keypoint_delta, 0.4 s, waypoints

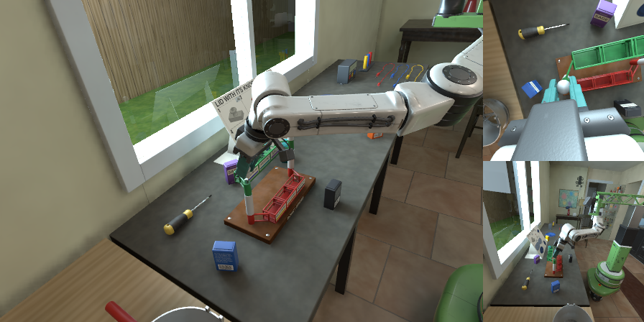R -30 409 592, -31 92 23, 60 0 80, 24. Base. Camera 622, -5 54 84, 100 10 0

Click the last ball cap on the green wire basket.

R499508501515500519486500480 B500500500
